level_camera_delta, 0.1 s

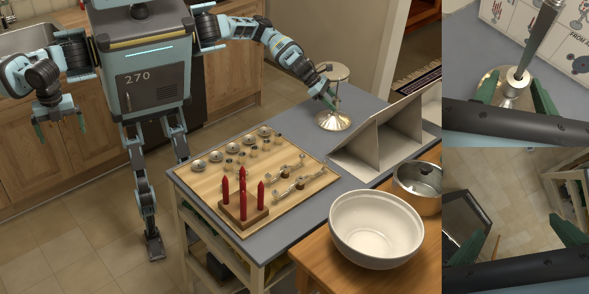R -514 787 1058, 0 100 0, 93 0 37, 110. L 426 991 1477, 68 65 -34, -46 2 -89, 54. Base. Camera 1077, -2 63 78, 100 4 0

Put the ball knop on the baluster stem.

L488497504500501501500 B500500500
